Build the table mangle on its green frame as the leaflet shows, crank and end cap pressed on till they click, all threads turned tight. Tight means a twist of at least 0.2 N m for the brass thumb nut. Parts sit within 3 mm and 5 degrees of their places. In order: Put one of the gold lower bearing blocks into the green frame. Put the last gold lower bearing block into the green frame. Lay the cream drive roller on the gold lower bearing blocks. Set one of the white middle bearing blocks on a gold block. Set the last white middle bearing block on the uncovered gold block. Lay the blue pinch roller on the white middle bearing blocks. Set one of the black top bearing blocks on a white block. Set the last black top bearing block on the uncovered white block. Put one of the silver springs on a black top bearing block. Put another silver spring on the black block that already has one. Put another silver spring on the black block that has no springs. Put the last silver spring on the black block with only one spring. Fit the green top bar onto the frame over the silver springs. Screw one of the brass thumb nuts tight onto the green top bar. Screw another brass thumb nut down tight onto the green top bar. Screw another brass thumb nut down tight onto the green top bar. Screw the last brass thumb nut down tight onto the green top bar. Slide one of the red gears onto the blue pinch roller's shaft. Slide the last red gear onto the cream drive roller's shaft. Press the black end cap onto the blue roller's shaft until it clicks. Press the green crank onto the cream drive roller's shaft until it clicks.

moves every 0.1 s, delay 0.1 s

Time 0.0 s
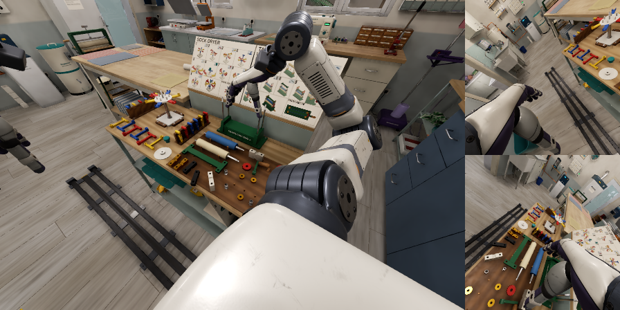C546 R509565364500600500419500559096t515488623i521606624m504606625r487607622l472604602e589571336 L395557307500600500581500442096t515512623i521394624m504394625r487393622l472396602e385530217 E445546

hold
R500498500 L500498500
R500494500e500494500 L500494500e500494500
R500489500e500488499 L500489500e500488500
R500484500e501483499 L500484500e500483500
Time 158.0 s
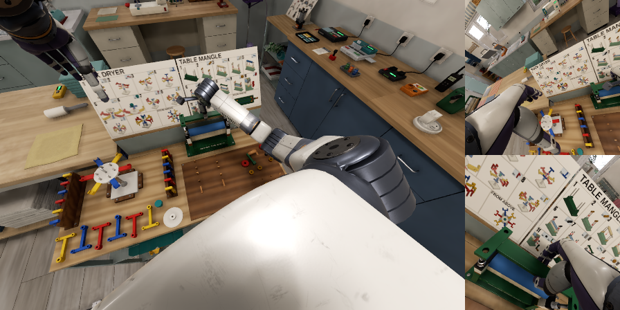C557 R466636399500600500470500595027t515526624i524568625m506568625r490543556l478542551e540611331 L421554335500600500562500421096t515512623i521394624m504394625r487393622l472396602e386527252 E461557

R500506499
hold
hold
hold
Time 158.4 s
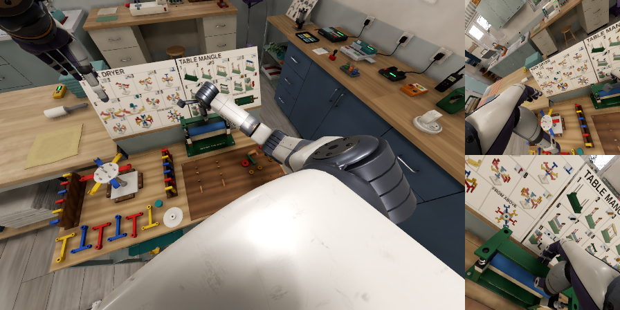C557 R466639398500600500470500595027t515526624i524568625m506568625r490543556l478542551e541612330 L421553335500600500562500421096t515512623i521394624m504394625r487393622l472396602e386527252 E461557

R500513499
R500524499t501519494
R500521499
R500507501500500499500
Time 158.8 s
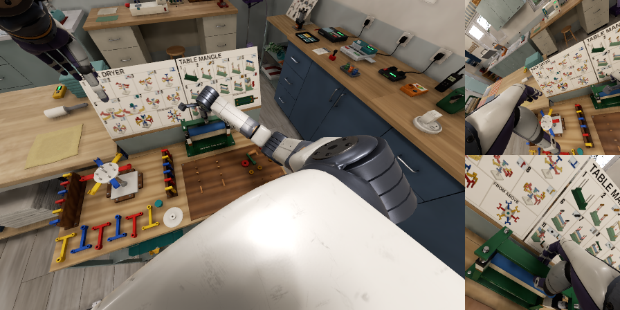C557 R466646398500600499470501595027t515526624i524568625m506568625r490543556l478542551e541613328 L421553335500600500562500421096t515512623i521394624m504394625r487393622l472396602e386527252 E461557

hold
hold
R500501500t501515496i499492498m500493497
Rt500505499i500497499m500498499
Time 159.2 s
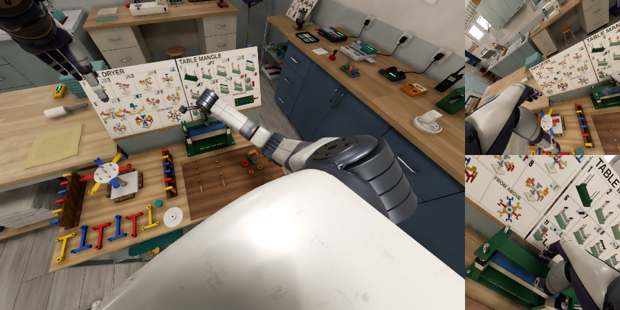C557 R466647399501600500470501595027t515526624i524568625m506568625r490543556l478542551e540613329 L421553335500600500562500421096t515512623i521394624m504394625r487393622l472396602e386527252 E461557

Rt500499500i500501500m500501500
Rt500497500i500503500m500503500
Rt500495500i500505500m500505500
Rt500494500i500506500m500506500r500498504l500498504
Rt500496500i500504500m500504500l500499503
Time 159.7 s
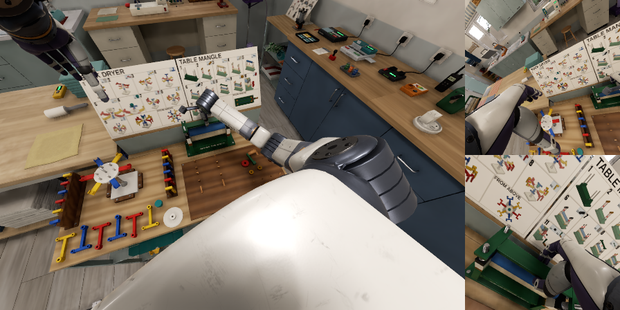C557 R466647398501600499470501595037t515521624i524573625m506573625r490543556l478542551e540613329 L421553335500600500562500421096t515512623i521394624m504394625r487393622l472396602e386527252 E461557

Rr500498507l501498506
R501497500l500500503
R502487500500499500500r500500503l500500503
R505475500500498500500r500500502l500500502
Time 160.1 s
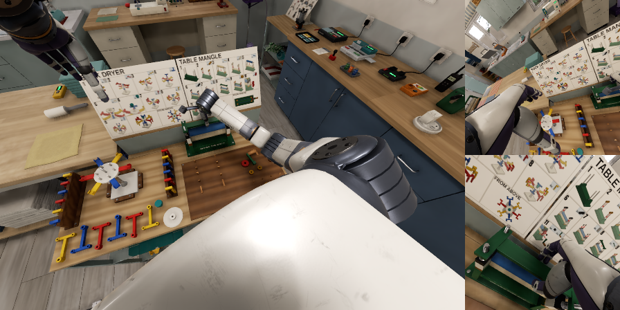C557 R466645398501600499469501595041t515519624i524575625m506575625r490541563l478540556e541613329 L421553335500600500562500421096t515512623i521394624m504394625r487393622l472396602e386527252 E461557

R518468499500495501500r500500502
R532467497500491501500r500500502
R543470496500488500500r500500502l501500501
R547476495499486500500
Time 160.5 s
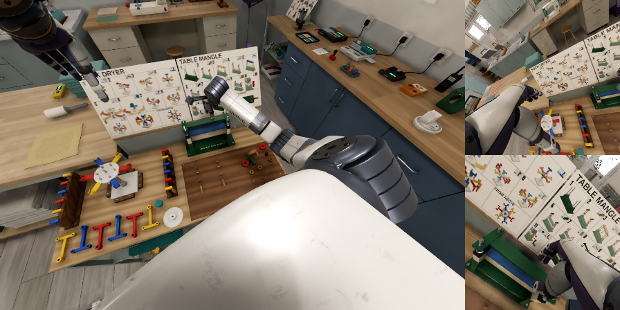C557 R475633398500600500461500592041t515519624i524575625m506575625r490541565l478540558e549611331 L421554335500600500562500421096t515512623i521394624m504394625r487393622l472396602e386527252 E461557

R550489492499484500500r500499501
R549504488499484500500l500499501
R546518485499485500500
R542527484500486500500
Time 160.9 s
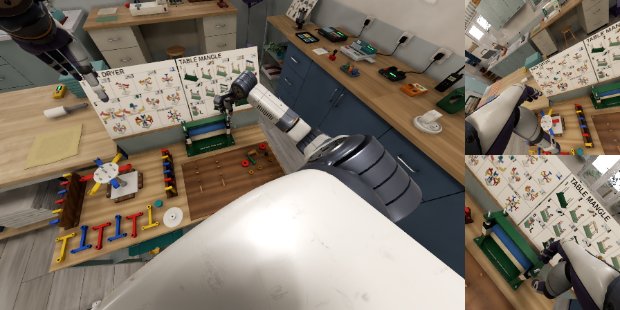C557 R498631392500600500439500579041t515519624i524575625m506575625r490540566l479539559e576605325 L421553335500600500562500421096t515512623i521394624m504394625r487393622l472396602e386527252 E461557

R540532483500486500500
R539534483500487500500
R538534483499487500500
R538534483499487500500
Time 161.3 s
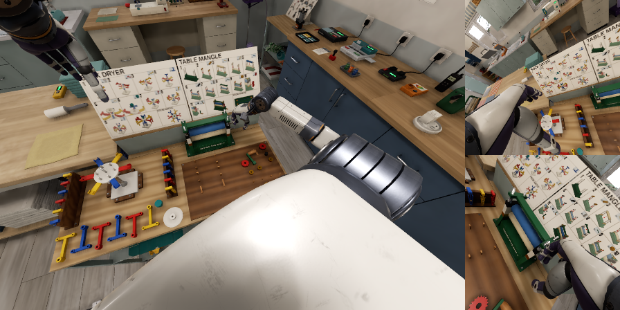C557 R512644386500600500426500567041t515519624i524575625m506575625r490540566l478539560e589602317 L421553335500600500562500421096t515512623i521394624m504394625r487393622l472396602e386527252 E461557

R538533484500487500500
R539534483500487500500
R539534483500487500500
R539534483500487500500
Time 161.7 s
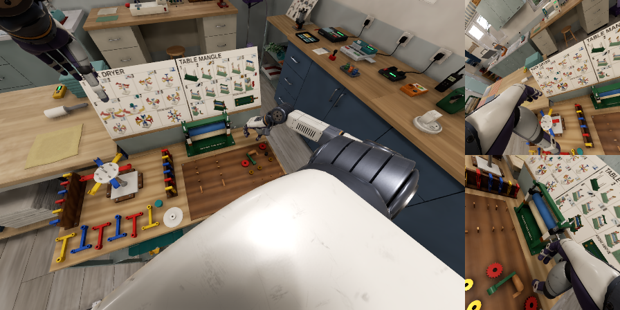C557 R528658378500600500415500552041t515519624i524575625m506575625r490540566l478539560e601597308 L421553335500600500562500421096t515512623i521394624m504394625r487393622l472396602e386527252 E461557

R539534483500486500500
R539534483500486500500
R538534484500487500500
R536533484500487500500
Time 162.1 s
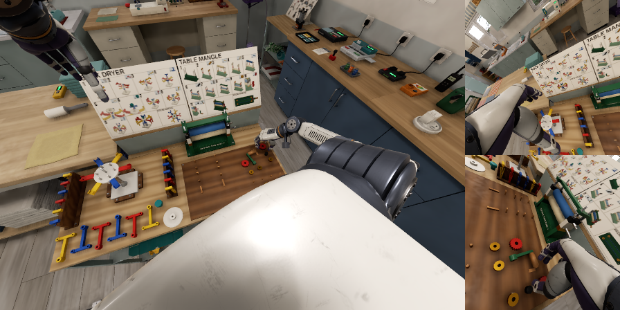C557 R545672371500600500406500535041t515519624i524575625m506575625r490540566l478539560e606596300 L421553335500600500562500421096t515512623i521394624m504394625r487393622l472396602e386527252 E461557

R528526487500489500500
R520518490500493500500
R511509495500496500500
hold
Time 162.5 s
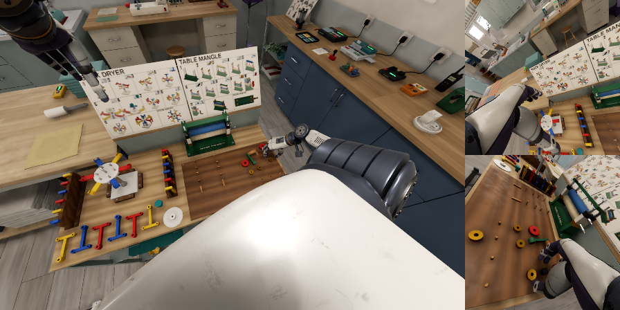C557 R555682366499600500403499522041t515519624i524575625m506575625r490540566l478539560e605599295 L421553335500600500562500421096t515512623i521394624m504394625r487393622l472396602e386527252 E461557

hold
R500500500
R500502500
R500510501500500499500t501505500i500497500m500498500r500500499
R499519502t500502500r500501500
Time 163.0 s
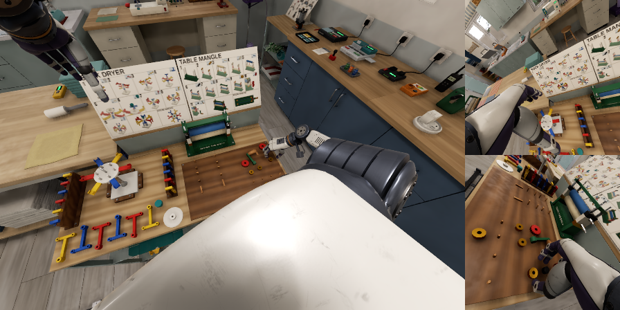C557 R556682366499600500402499521041t515519624i524575625m506575625r490540566l478539560e605599295 L421553335500600500562500421096t515512623i521394624m504394625r487393622l472396602e386527252 E461557

R499523502t501507499i500496499m500497499r500500499l500500499
R500520501t500499500i500499500m500500501r500500501l501500500
R500512500t500499500m500499500
R500504499
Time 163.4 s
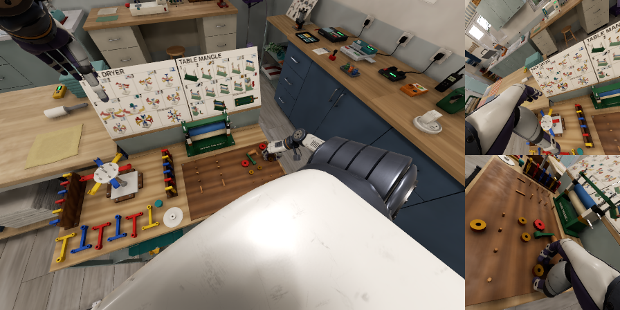C557 R556691367500600500402500521033t515524624i524571625m506572625r490540566l478539559e600604296 L421553335500600500562500421096t515512623i521394624m504394625r487393622l472396602e386527252 E461557

Ri500501500
hold
Rt500504500i500495500m500495500
Ri500495500
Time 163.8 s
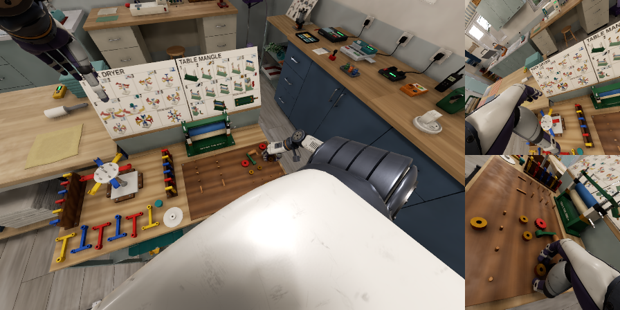C557 R556692366500600500402500521036t515521624i524572625m506572625r490540566l479539560e600605296 L421553336500600500562500421096t515512623i521394624m504394625r487393622l472396602e386527253 E461557

Ri500495500
Rt500503500i500495500m500495500
Rt500503500i500495500
Ri500495500m500495500
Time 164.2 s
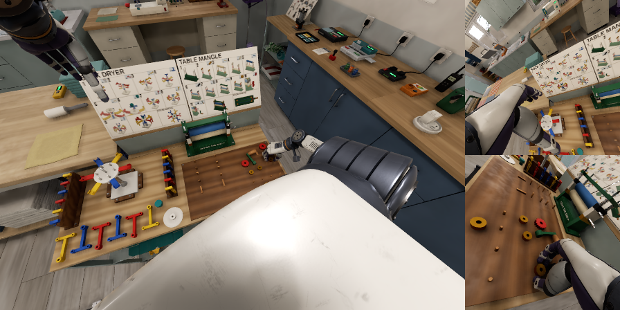C557 R556692366500600500402500521026t515525624i524566625m506567625r490540566l479539560e600605296 L421553335500600500562500421096t515512623i521394624m504394625r487393622l472396602e386527252 E461557

Rt500503500i500495500m500495500
Rt500503500i500497500m500495500
Rt500499500i500499500m500499500
Rt500507498i499496498m500498498r500500499l500500499
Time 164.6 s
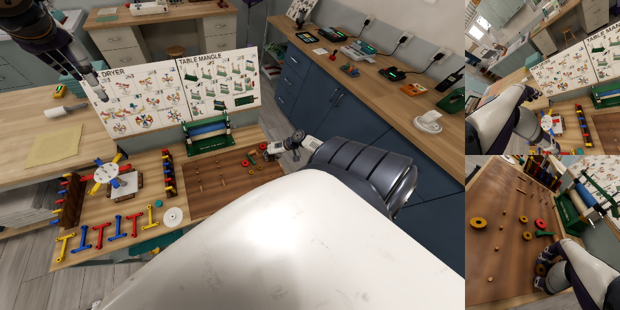C557 R556692366500600500402500521020t515527624i524562626m506561626r490540566l479539560e600605296 L421553335500600500562500421096t515512623i521394624m504394625r487393622l472396602e386527252 E461557

Rt501515496i498493497m500495497r500500497l500500497
hold
R500498501r500500497
R499487501i499493498m499494498r500500497l501501497
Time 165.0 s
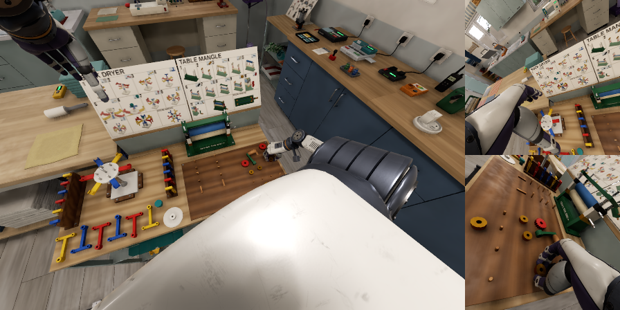C557 R556692366500600500402500521018t515529624i523561625m507561625r490540564l479539557e600605296 L421553335500600500562500421096t515512623i521394624m504394625r487393622l472396602e386527252 E461557

R497474502500499500500r500500497
R488465506500496500500r500500497
R478461512500493500500m500495498r500500497l500500498
R469460518500491500500
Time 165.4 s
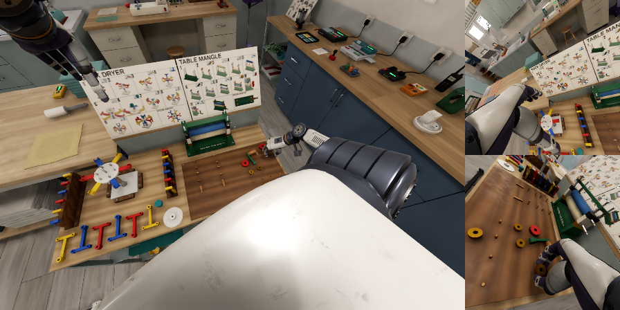C557 R552680368500600500402500518018t515529624i524561625m506561625r490540560l479540554e603600297 L421553336500600500562500421096t515512623i521394624m504394625r487393622l472396602e385527253 E461557

R463463520499489500500r500501497l500500498
R460464522499488500500
R461464522500488500500
R461464522500487500500r499501499l500501499
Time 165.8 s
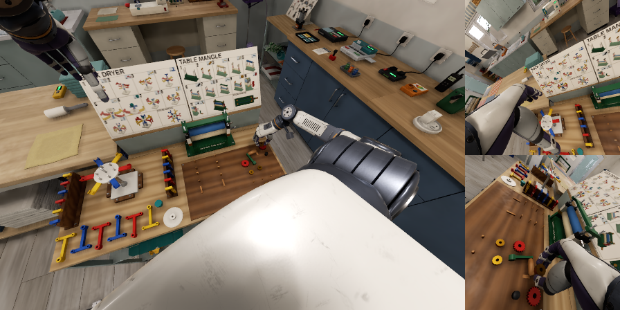C557 R537664377500600500400500502018t515529624i524561625m506561625r490541557l479540552e600596310 L421554335500600500562500421096t515512623i521394624m504394625r487393622l472396602e386527252 E461557

R461464521500488500500
R460463522500488501500r499501499
R460464521500488501500r500502499l500501499
R460464521500488500500
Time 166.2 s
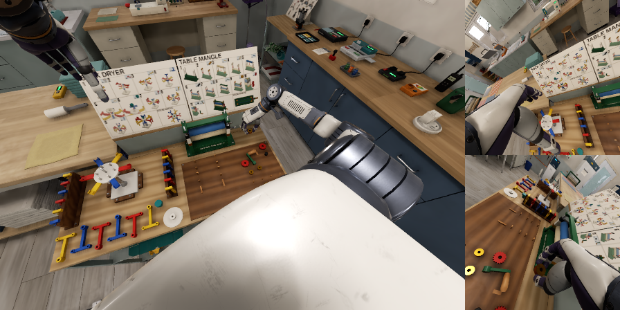C557 R521649386500600500401500483018t515529624i524561625m506561625r490541557l478541551e589595324 L421553336500600500562500421096t515512623i521394624m504394625r487393622l472396602e386527253 E461557

R459464522500488500500
R459468523500487500500
R459475522500487500500
R464489519500490500500
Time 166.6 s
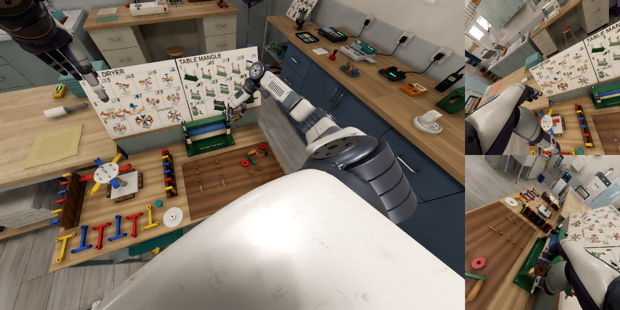C557 R504635396500600500406500465018t515529624i524561625m506561625r490543556l478542551e570594338 L421553335500600500562500421096t515512623i521394624m504394625r487393622l472396602e386527253 E461557

R474501514500493500500t501514496i499492498
R487505507
R496502502t501513497i499493498
R501500500501500500500
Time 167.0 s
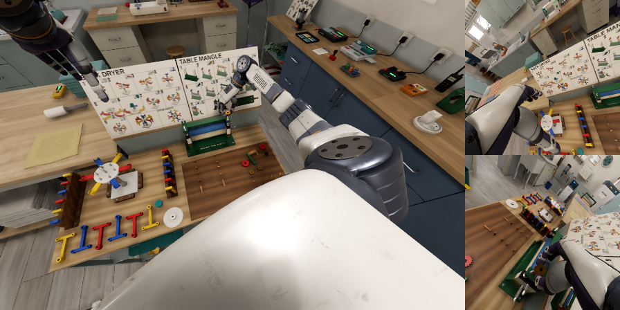C557 R495635401500600499410500457017t515529624i524561625m506561625r490543556l478542551e555591345 L421554335500600500562500421096t515512623i521394624m504394625r487393622l472396602e386527252 E461557

hold
R500500500
hold
hold
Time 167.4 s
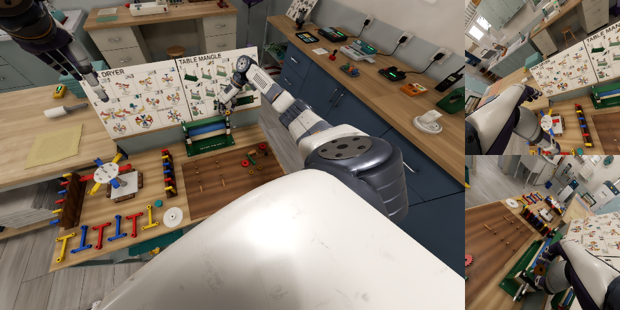C557 R494635401500600500410500457017t515529624i524561625m506561625r490543556l478542551e554591345 L421553335500600500562500421096t515512623i521394624m504394625r487393622l472396602e386527252 E461557

R499501500
hold
hold
R500499500
hold
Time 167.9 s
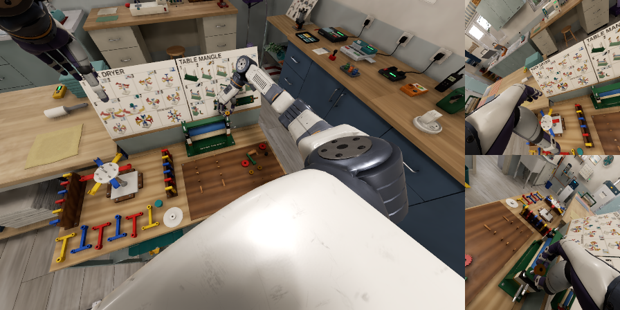C557 R494635401500600500410500457017t515529624i524561625m506561625r490543556l478542551e554591345 L421553335500600500562500421096t515512623i521394624m504394625r487393622l472396602e386527252 E461557

R499501500
R498505499499499500500
R498507499
R499508500
R500506500
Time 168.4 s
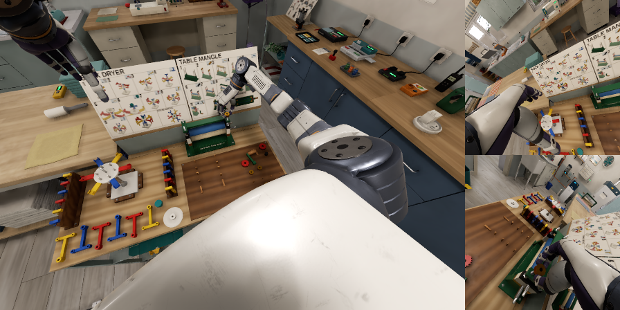C557 R493637401500600499410500456017t515529624i524561625m506561625r490543556l478542551e553591345 L421553335500600500562500421096t515512623i521394624m504394625r487393622l472396602e386527252 E461557

Rt501514496i499492498
Rt502516495i499492497m500494498
Rt502518494i498491497
Rt502518494i498490497m500493497
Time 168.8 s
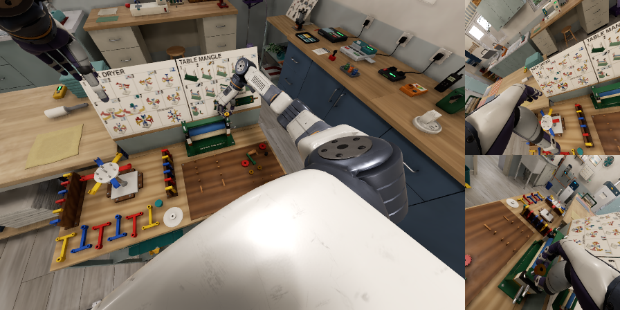C557 R493637401500600500410500456017t515529624i524561625m506561625r490543556l478542551e553592345 L421553336500600500562500421096t515512623i521394624m504394625r487393622l472396602e386527253 E461557

R501502500
R501497500
R500495500
Rt502514496i498491497m500493498
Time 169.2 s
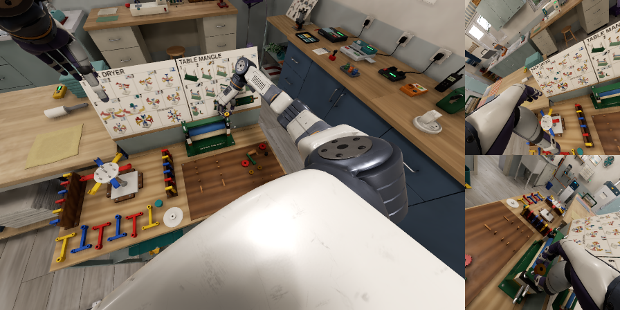C557 R494637401500600499410500456017t515530624i524562626m506561625r490543556l478542551e553591345 L421553336500600500562500421096t515512623i521394624m504394625r487393622l472396602e386527253 E461557

Rt502511497i499492497m500495498
hold
hold
Rt501513497
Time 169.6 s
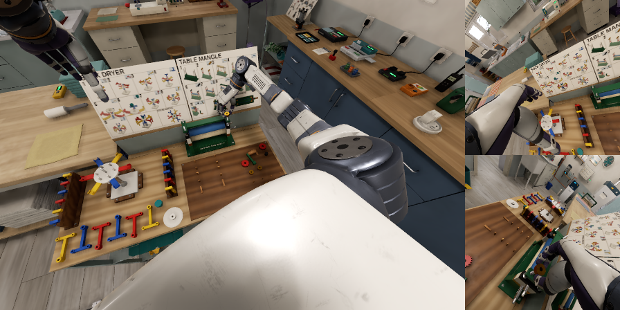C557 R493636401500600499410500456017t515529624i524561625m507561625r490543556l478542551e553591345 L421553335500600500562500421096t515512623i521394624m504394625r487393622l472396602e386527252 E461557

hold
R501500500
R501499500
R501499500
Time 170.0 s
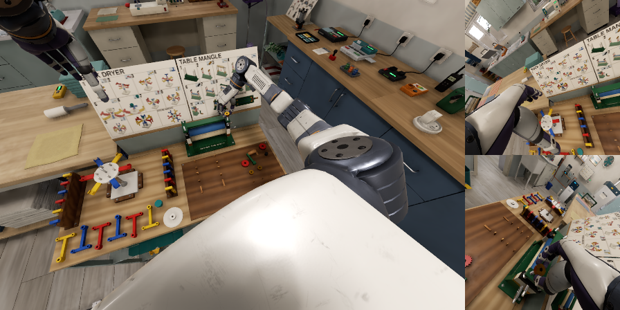C557 R494636401500600499410500456017t515529624i524561625m507561625r490543556l478542551e553591345 L421553335500600500562500421096t515512623i521394624m504394625r487393622l472396602e386527252 E461557

hold
hold
R500503500
R500505500
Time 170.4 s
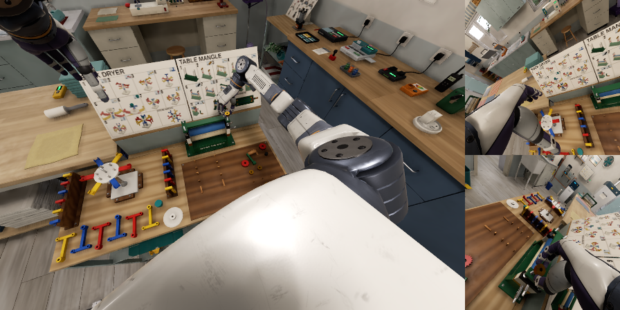C557 R494636401500600499410500456017t515529624i524561625m507561625r490543556l478542551e553591345 L421553335500600500562500421096t515512623i521394624m504394625r487393622l472396602e386527252 E461557

R500506500
R500505500
R500504500
Rt502513496i498493498
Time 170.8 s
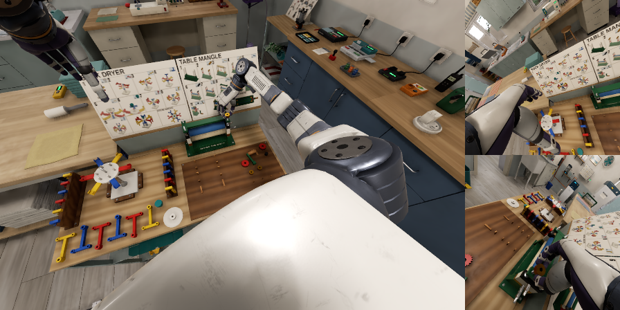C557 R494638401500600499410500456017t515529624i524561625m507561625r490543556l478542551e553592345 L421553335500600500562500421096t515512623i521394624m504394625r487393622l472396602e386527253 E461557

hold
hold
R500505500
R500509500
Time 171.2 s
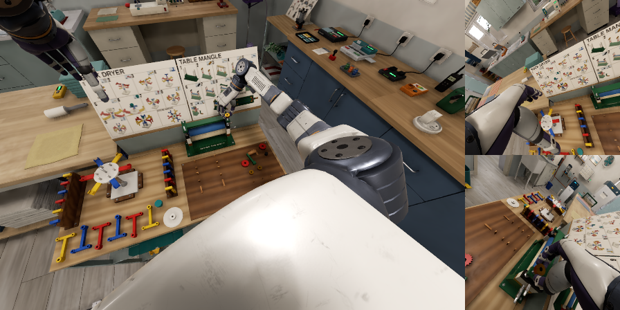C557 R494638401500600499410500456017t516529624i524562625m507561625r490543556l478542551e553592345 L421553335500600500562500421096t515512623i521394624m504394625r487393622l472396602e386527252 E461557

R500510500
R500507500500503500500
R500504500500516500500
R500501501500530500500t501514496
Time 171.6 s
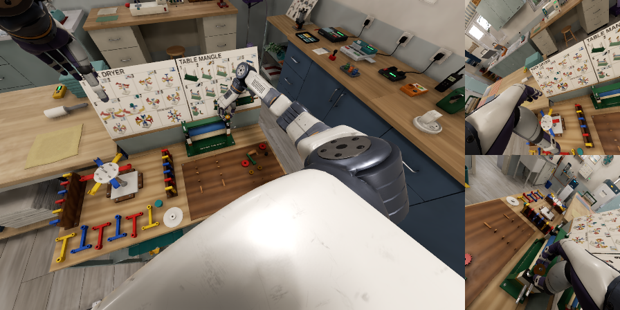C557 R494642401500600499408500460017t516529624i524562625m507560625r490543556l478542551e553593344 L421553335500600500562500421096t515512623i521394624m504394625r487393622l472396602e386527252 E461557

R500501501500537500500t501516495i499491497m499495498
R500501501500539500500t502518495i499490497m499494498e533509483
R500501501500539500500t502519494i498490497
R500501501500536500500
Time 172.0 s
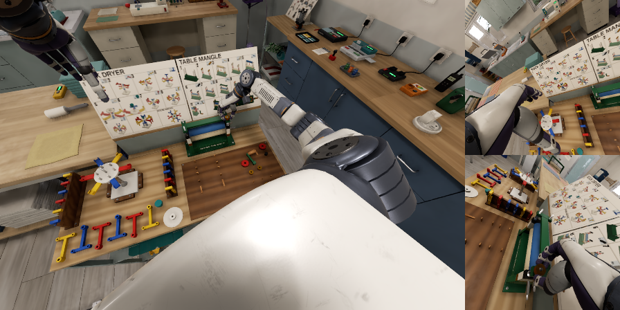C557 R494642401500600498401500512017t515529624i525561625m506560625r490543556l478542551e564598338 L421554336500600500562500421096t515512623i521394624m504394625r487393622l472396602e385527253 E461557

R499500501501523500500
hold
R499501501
hold
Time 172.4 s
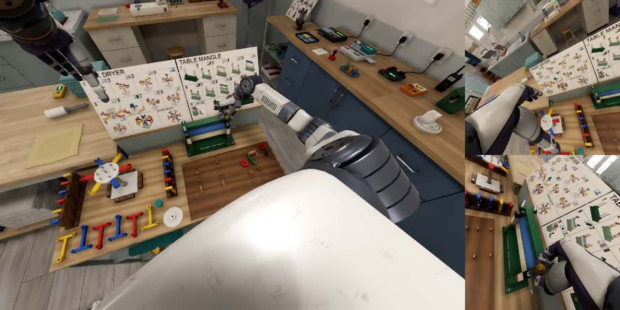C557 R494642401500600499408500538017t515529624i524561625m506560625r490543556l478542551e571599334 L421554336500600500562500421096t515512623i521394624m504394625r487393622l472396602e385527253 E461557

Rt502515496i499493498m500496498
Rt501505499i500498499m500499499
Rt500499500i500501500m500501500
Rt500497500i500503500m500503500
Rt500495500i500505500m500505500
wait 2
Rt500501500i500503500m500504500r500499502l500499501
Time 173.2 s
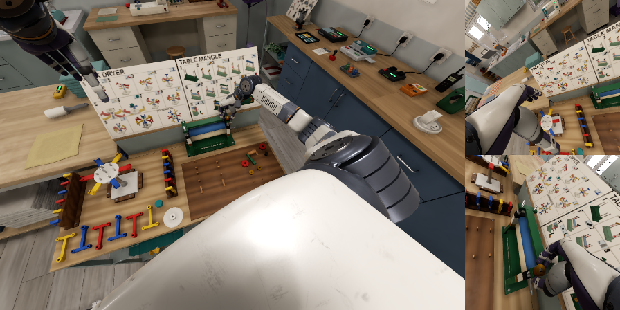C557 R494642401500600499408500538027t515523624i524566625m506564625r490543556l478542551e571599334 L421554335500600500562500421096t515512623i521394624m504394625r487393622l472396602e386527252 E461557

Rm500503501r500498506l500498505
R497499501r500499504l500498504
R494499502r500499503l501499506
R489500497m500501500r500498503
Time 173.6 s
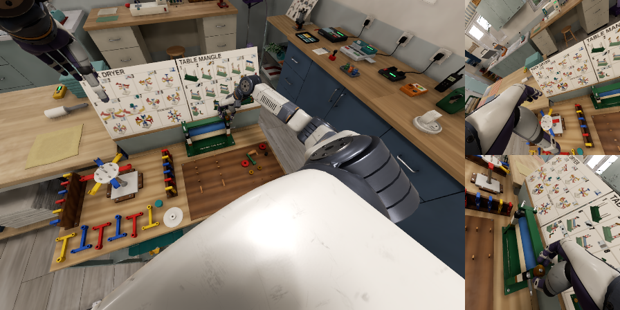C557 R493642401500600499408500538030t515523624i524568625m506568625r490541560l478540555e570600334 L421554336500600500562500421096t515512623i521394624m504394625r487393622l472396602e385527253 E461557

R484500492t500503500r500498504l501500504
R480500495t501506500r500499503l500500502
R479500503t502510499
R483500513t501513499r500501501
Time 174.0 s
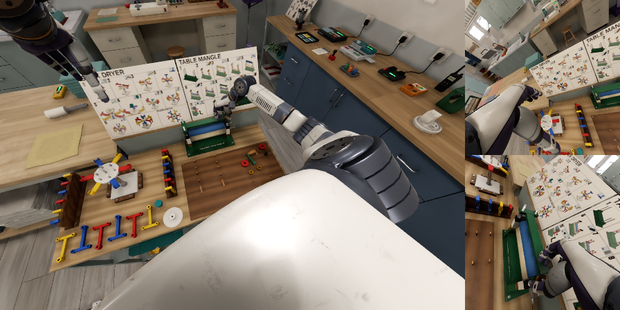C557 R487642400500600499408501538039t516515625i524568625m506569625r490539564l479539559e567601335 L421553336500600500562500421096t515512623i521394624m504394625r487393622l472396602e385527253 E461557

R492501521501500500500t498514498
R504501522t495509498
R514501515t497501499r500500501
R519500504t499496500
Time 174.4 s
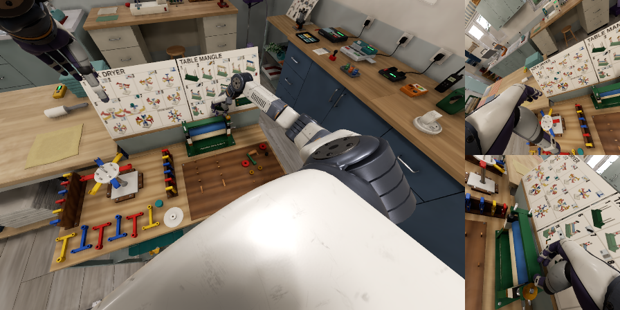C557 R486642406500600499408501538024t515530623i524569625m506569625r490540565l478539559e561600337 L421554335500600500562500421096t515512623i521394624m504394625r487393622l472396602e386527252 E461557

R519499494t500495501
R513500486
R504500482t501496501
R494500482t503498501
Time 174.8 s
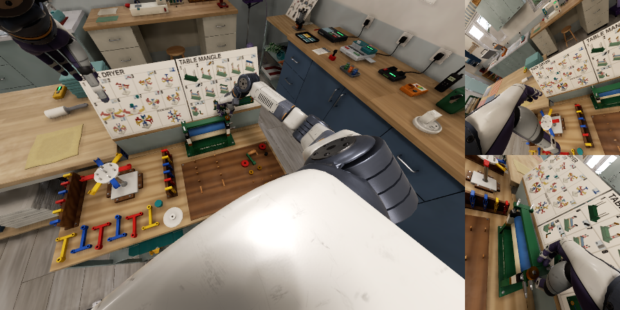C557 R492642404500600500408500538028t511526624i524568625m506569625r490540566l478539559e566599336 L421554335500600500562500421096t515512623i521394624m504394625r487393622l472396602e385527252 E461557

R486501484t506499501
R480501492t508503500
R477500501t508508499
R481499512t505512499
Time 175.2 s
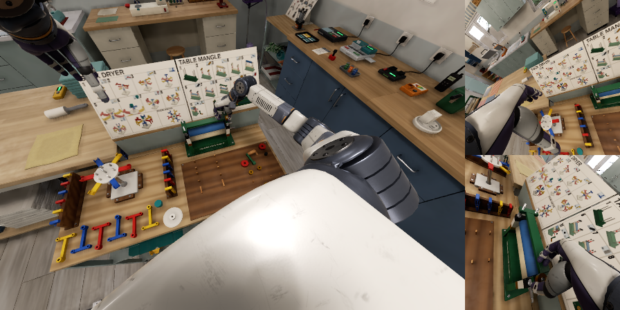C557 R487642400500600500408500538039t516514626i524568625m506569625r490540566l478539559e567601335 L421553336500600500562500421096t515512623i521394624m504394625r487393622l472396602e385527253 E461557

R490500520t500514498
R504501521t497511499
R514501516t496504499
R519500505t496498500
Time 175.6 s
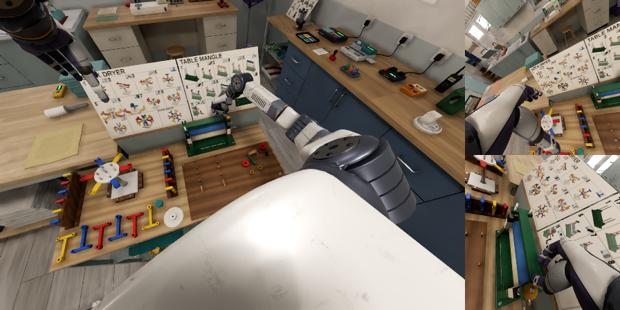C557 R487643406500600499408501538024t519529624i524569625m506569625r490540566l478539559e562600337 L421554335500600500562500421096t515512623i521394624m504394625r487393622l472396602e386527252 E461557

R519499495t497496501
R513500486t498496501
R504500481t500495501
R494500482t503495501
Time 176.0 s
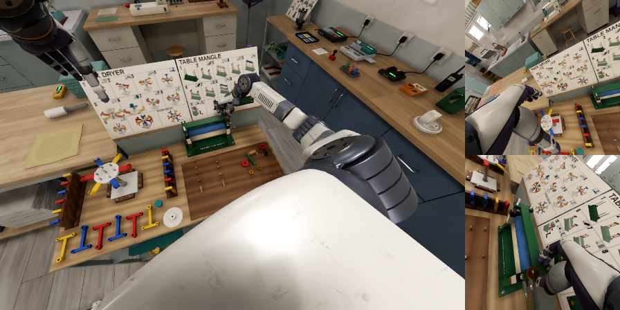C557 R492642404500600500408500538027t511527624i524569625m506569625r490540566l478539559e567599336 L421554335500600500562500421096t515512623i521394624m504394625r487393622l472396602e385527252 E461557

R486500484t506497500
R479500492t508502500
R477500501t508507500
R482500512t506512499
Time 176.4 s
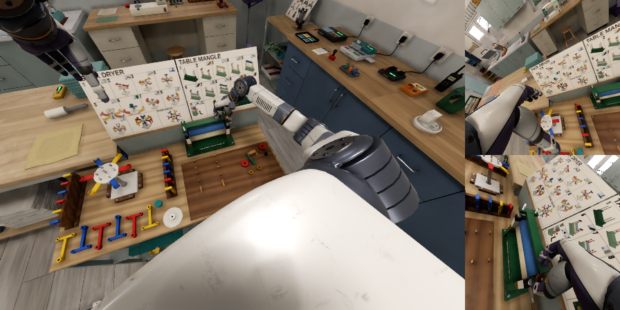C557 R487642400500600500408500538040t516514625i524569625m506569625r490540566l478539559e567601335 L421553336500600500562500421096t515512623i521394624m504394625r487393622l472396602e385527253 E461557

R490500520t501514498
R503500522t496511498
R514501517t494505499
R519500505t495499500
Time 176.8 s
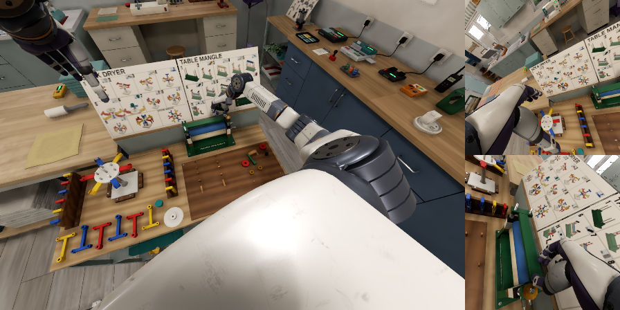C557 R487643407500600499408501538025t518529623i524569625m506569625r490540566l478539559e562600337 L421554335500600500562500421096t515512623i521394624m504394625r487393622l472396602e386527252 E461557

R519499495t497496501
R512500486
R504500481t500495501
R494501481t503496501
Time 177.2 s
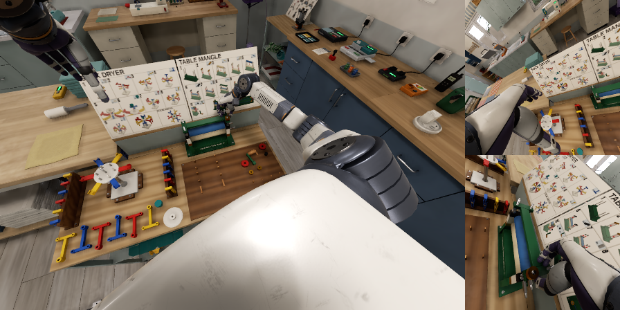C557 R492642403500600500408500538029t511524624i524569625m506569625r490540566l478539559e568600335 L421554335500600500562500421096t515512623i521394624m504394625r487393622l472396602e385527252 E461557

R485500485t505499501
R479500493t507503500
R477500502t508508500
R482500513t505513499
